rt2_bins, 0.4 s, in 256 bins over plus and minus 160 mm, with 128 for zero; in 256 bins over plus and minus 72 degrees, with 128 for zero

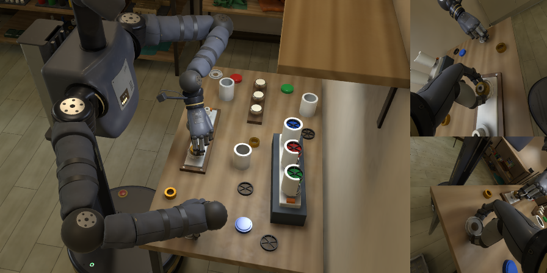R 392 -290 15, -1 1 -100, -64 77 1, 45, tips 15 14 124, 24 74 125, 6 74 125, -10 43 56, -22 42 51. L 347 -12 62, 1 -1 -100, -48 88 -1, 33, tips 15 -22 124, 24 -70 126, 6 -70 125, -10 -40 65, -21 -39 60. Base. Camera 572 -934 1075, -14 69 -71, 98 21 0

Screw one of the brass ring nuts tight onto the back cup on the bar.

0 128 128 128 128 128 128 174 128 128 128 129 127 128 128 128 128 128 128 128 128 128 128 127 129 128 129 128 98 216 130 110 123 126 136 126 128 135 125 128 128 126 128 128 125 128 128 128
